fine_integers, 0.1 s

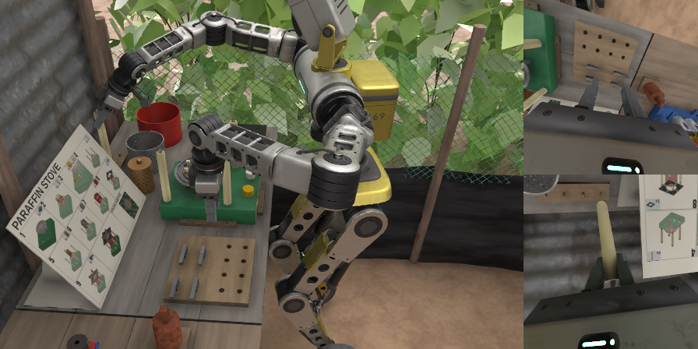R 683 -143 223, 60 3 -80, -5 100 -1, 22. L 367 290 226, 0 -1 -100, 17 99 -1, 40. Base. Camera 363 1114 947, -10 -79 -60, -99 13 0
68297,-14326,22305,-633,24950,139,2179,36741,28973,22592,-2653,-31286,86,4001,0,0,0

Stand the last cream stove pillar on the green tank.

64045,-14439,24605,-1068,24937,285,1583,36727,28979,22579,-2652,-31291,80,4001,4,1,0
